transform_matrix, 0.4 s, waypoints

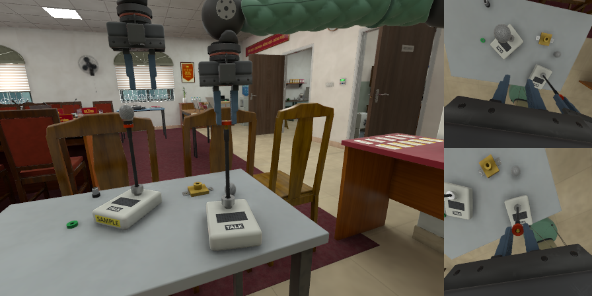R 665 104 261, 0 -1 -100, -17 -98 1, 23. L 740 278 343, 0 0 -100, 0 -100 0, 34. Camera 205 247 316, 93 -27 -25, -28 -96 -3
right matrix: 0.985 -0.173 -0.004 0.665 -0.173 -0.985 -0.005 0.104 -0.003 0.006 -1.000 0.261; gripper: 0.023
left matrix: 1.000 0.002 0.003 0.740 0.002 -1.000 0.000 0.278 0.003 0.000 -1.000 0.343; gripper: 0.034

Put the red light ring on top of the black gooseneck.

right matrix: 0.985 -0.174 0.000 0.665 -0.174 -0.985 -0.002 0.104 0.000 0.002 -1.000 0.250; gripper: 0.011
left matrix: 1.000 0.000 -0.001 0.740 0.000 -1.000 -0.001 0.277 -0.001 0.001 -1.000 0.343
